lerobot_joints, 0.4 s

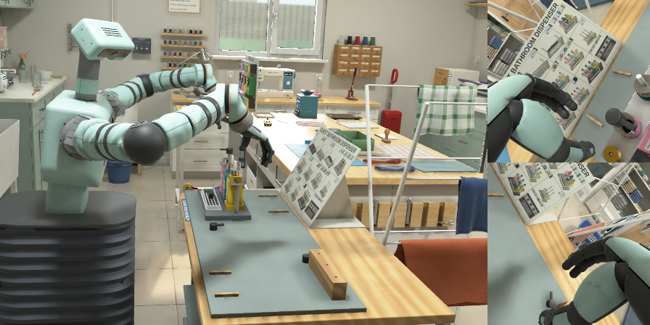R joints 74 85 -44 114 110 -84 55, 499 -269 272, 0 1 -100, 94 35 0, 52, tips 13 7 104, 20 72 105, 5 72 106. L joints 75 86 -47 115 109 -82 55, 497 252 275, 0 0 -100, -94 34 0, 39, tips 13 -13 104, 20 -65 105, 5 -65 105. Torso joints 247. Base. Camera 215 -1705 631, 17 96 -24, 99 -16 5
{"right_j1.pos": 73.7, "right_j2.pos": 84.7, "right_j3.pos": -44.1, "right_j4.pos": 113.8, "right_j5.pos": 110.3, "right_j6.pos": -83.8, "right_j7.pos": 54.6, "right_grip.pos": 65, "right_thumb_x.pos": 12.6, "right_thumb_y.pos": 6.7, "right_thumb_z.pos": 104.4, "right_index_x.pos": 20.0, "right_index_y.pos": 71.5, "right_index_z.pos": 105.0, "right_middle_x.pos": 5.1, "right_middle_y.pos": 71.8, "right_middle_z.pos": 105.5, "left_j1.pos": 75.5, "left_j2.pos": 85.7, "left_j3.pos": -46.6, "left_j4.pos": 114.9, "left_j5.pos": 109.5, "left_j6.pos": -82.2, "left_j7.pos": 55.5, "left_grip.pos": 49, "left_thumb_x.pos": 12.5, "left_thumb_y.pos": -13.1, "left_thumb_z.pos": 104.4, "left_index_x.pos": 20.3, "left_index_y.pos": -65.1, "left_index_z.pos": 104.9, "left_middle_x.pos": 5.2, "left_middle_y.pos": -65.2, "left_middle_z.pos": 105.0, "t1.pos": 246.8, "forward.pos": 0.0, "left.pos": 0.0, "turn_left.pos": 0.0}

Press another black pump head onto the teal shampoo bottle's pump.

{"right_j1.pos": 73.6, "right_j2.pos": 84.7, "right_j3.pos": -44.1, "right_j4.pos": 113.8, "right_j5.pos": 110.3, "right_j6.pos": -83.8, "right_j7.pos": 54.4, "right_grip.pos": 65, "right_thumb_x.pos": 12.2, "right_thumb_y.pos": 6.9, "right_thumb_z.pos": 104.5, "right_index_x.pos": 20.5, "right_index_y.pos": 72.5, "right_index_z.pos": 104.9, "right_middle_x.pos": 5.1, "right_middle_y.pos": 72.0, "right_middle_z.pos": 105.6, "left_j1.pos": 75.7, "left_j2.pos": 85.5, "left_j3.pos": -46.8, "left_j4.pos": 114.8, "left_j5.pos": 109.5, "left_j6.pos": -82.6, "left_j7.pos": 55.7, "left_grip.pos": 50, "left_thumb_x.pos": 12.7, "left_thumb_y.pos": -13.2, "left_thumb_z.pos": 104.4, "left_index_x.pos": 20.3, "left_index_y.pos": -65.2, "left_index_z.pos": 104.9, "left_middle_x.pos": 5.2, "left_middle_y.pos": -65.3, "left_middle_z.pos": 104.9, "t1.pos": 246.8, "forward.pos": -14.4, "left.pos": 93.1, "turn_left.pos": -0.2}
